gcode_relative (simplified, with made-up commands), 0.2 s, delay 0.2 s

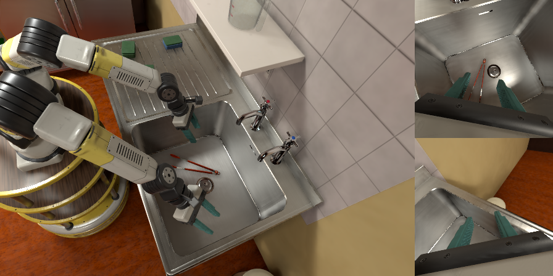R 561 -644 369, 50 -51 -71, -71 -70 0, 50. L 641 -287 340, 35 -24 -90, -56 -83 1, 62. Camera 388 -766 1201, 29 44 -85, 92 -38 12

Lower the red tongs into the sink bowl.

T2 G91 G1 X-0.4 Y0.1 Z0.1
